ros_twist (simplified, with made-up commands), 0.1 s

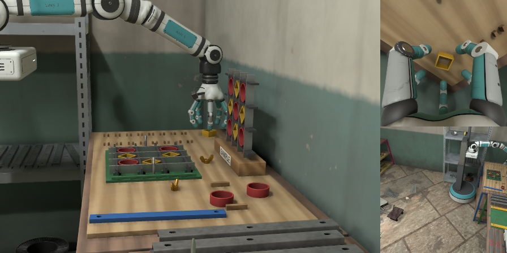R 769 169 59, 1 0 -100, 17 99 1, 88, tips 0 -52 146, 49 -16 146, 31 42 146, -31 42 146, -49 -16 146. Base. Camera 400 -1490 414, 17 96 -21, 98 -17 1

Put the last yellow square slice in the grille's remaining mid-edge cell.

twist: {linear: {x: 0.009, y: 0.001, z: -0.007}, angular: {x: 0.00, y: 0.00, z: -0.04}}
gripper: {position: 0.088}
thumb: {thumb_x: 0.000, thumb_y: 0.011, thumb_z: 0.000}
index: {index_x: 0.000, index_y: 0.000, index_z: 0.000}
middle: {middle_x: 0.000, middle_y: 0.000, middle_z: 0.000}
ring: {ring_x: 0.001, ring_y: -0.013, ring_z: 0.001}
little: {little_x: 0.000, little_y: 0.000, little_z: 0.000}
cmd_vel: {linear: {x: 0.000, y: 0.000}, angular: {z: 0.00}}
